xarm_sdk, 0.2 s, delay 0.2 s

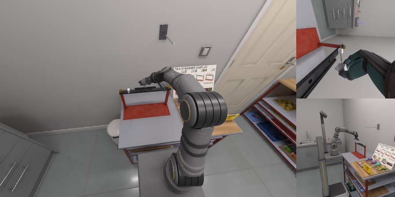R 568 95 1115, 69 2 -73, -2 100 1, 11, tips 13 29 104, 17 52 105, 3 53 105. Base. Head -8 47. Camera 18 148 1554, 67 -9 -73, -14 -99 0
arm.set_servo_cartesian([568.0, 94.8, 1114.8, 179.4, 43.4, -179.4])
arm.set_gripper_position(119)
arm.move_thumb(12.7, 28.7, 104.1)
arm.move_index(17.1, 52.3, 104.8)
arm.move_middle(3.4, 52.9, 104.7)
base.move(0.0, 0.0, 0.0)
head.move(-8.0, 47.1)

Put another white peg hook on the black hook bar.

arm.set_servo_cartesian([583.0, 131.6, 1075.5, 179.8, 46.1, -180.0])
arm.set_gripper_position(0)
arm.move_thumb(13.9, 41.5, 99.6)
arm.move_index(16.9, 44.1, 102.0)
arm.move_middle(3.6, 48.4, 103.1)
